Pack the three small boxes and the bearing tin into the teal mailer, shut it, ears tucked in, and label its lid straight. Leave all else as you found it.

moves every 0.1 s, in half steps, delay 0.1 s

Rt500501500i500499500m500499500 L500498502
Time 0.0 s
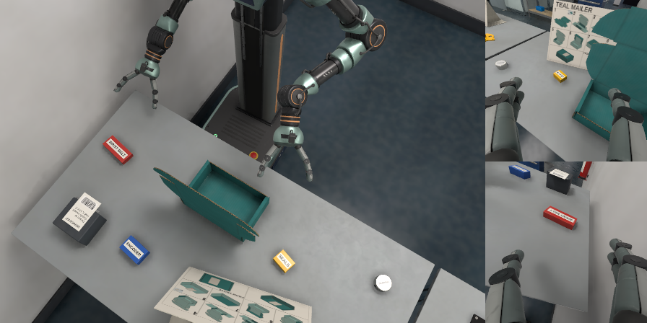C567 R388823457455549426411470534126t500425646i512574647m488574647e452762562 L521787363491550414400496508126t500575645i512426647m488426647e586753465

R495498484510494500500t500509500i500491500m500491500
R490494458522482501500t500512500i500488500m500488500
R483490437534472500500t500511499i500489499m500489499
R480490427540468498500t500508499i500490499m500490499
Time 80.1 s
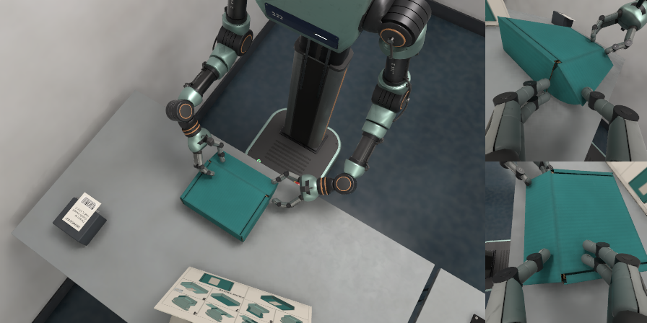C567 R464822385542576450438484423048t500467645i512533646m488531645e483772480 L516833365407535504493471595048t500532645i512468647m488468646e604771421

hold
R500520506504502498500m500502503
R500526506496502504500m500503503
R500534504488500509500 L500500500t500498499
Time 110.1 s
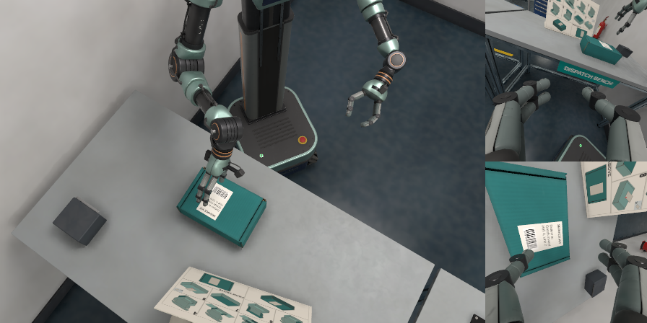C567 R465795354475587458456451425100t500441646i512558646m488558647e445764447 L590821428443536426418472549049t500533645i512468647m488468646e595769539

hold
hold
R500498502
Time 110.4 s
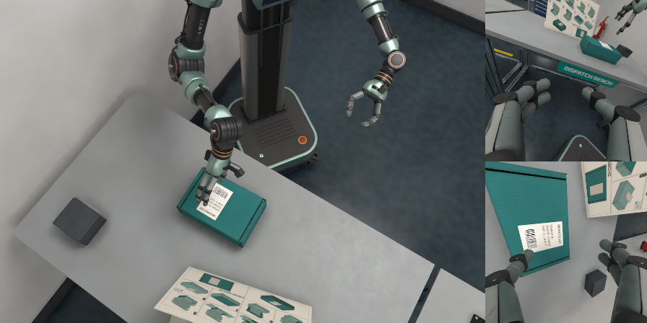C567 R465794354475587458456451425100t500441646i512558646m488558647e445764447 L590821428443536426418472549049t500533645i512468647m488468646e595769539

done
